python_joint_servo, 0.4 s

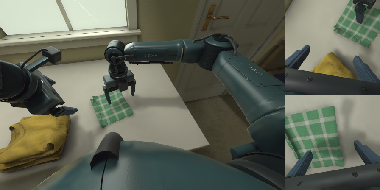R joints 88 17 -92 92 -90 85 60, 443 -2 846, -2 7 -100, 27 -96 -7, 102. L joints 106 55 -88 142 76 -90 26, 380 173 967, 52 -1 -85, -74 -49 -45, 106. Torso joints 299. Base. Head -14 48. Camera 105 -19 1225, 64 -16 -75, -24 -97 0
right.servo_j([1.539, 0.299, -1.597, 1.613, -1.565, 1.478, 1.040])
right.gripper.move(0.102)
left.servo_j([1.852, 0.966, -1.544, 2.473, 1.321, -1.564, 0.449])
left.gripper.move(0.106)
torso.move(0.299)
base.move(0.000, 0.000, 0.000)
head.move(-0.241, 0.846)

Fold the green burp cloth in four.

right.servo_j([1.526, 0.303, -1.599, 1.613, -1.573, 1.462, 1.036])
right.gripper.move(0.096)
